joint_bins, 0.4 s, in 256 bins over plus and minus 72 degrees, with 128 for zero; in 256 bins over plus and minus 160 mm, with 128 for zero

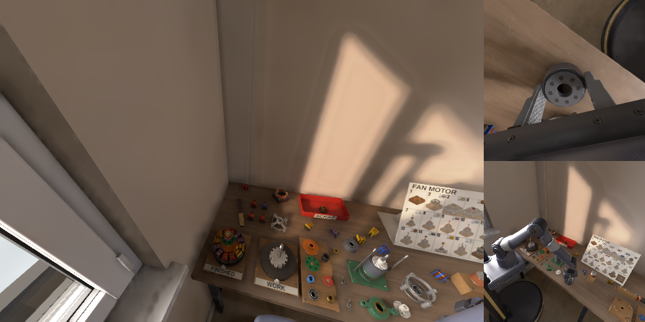R joints 59 58 74 0 48 -113, 333 -448 22, 0 0 -100, -81 59 0, 57. Torso joints 523. Base. Camera 24 178 764, 77 24 -59, 30 -95 0

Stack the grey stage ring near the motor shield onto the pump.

128 126 129 128 129 128 109 128 128 128 128
